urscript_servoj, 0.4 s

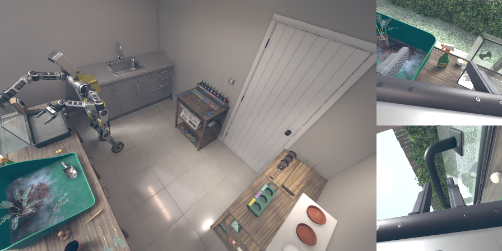R joints 110 11 -115 54 53 -40 -14, 767 -104 406, 95 -1 -32, -32 7 -94, 30. L joints 118 78 -104 124 36 -53 -111, 538 332 411, 97 6 -25, 6 -100 0, 110. Torso joints 485. Base. Camera 597 1802 1475, -59 -35 -73, -60 79 11
servoj([1.9243, 0.1980, -1.9997, 0.9394, 0.9301, -0.6945, -0.2374]) # right
rq_move(186) # right
servoj([2.0538, 1.3632, -1.8225, 2.1600, 0.6244, -0.9334, -1.9320]) # left
rq_move(0) # left
set_torso([0.485])
set_base([0.000, 0.000, 0.0000])

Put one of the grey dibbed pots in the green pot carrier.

servoj([1.9322, 0.2113, -2.0003, 0.9695, 0.9178, -0.7046, -0.2204]) # right
servoj([2.0532, 1.3600, -1.8220, 2.1608, 0.6228, -0.9363, -1.9287]) # left
set_base([0.000, 0.000, -0.0004])
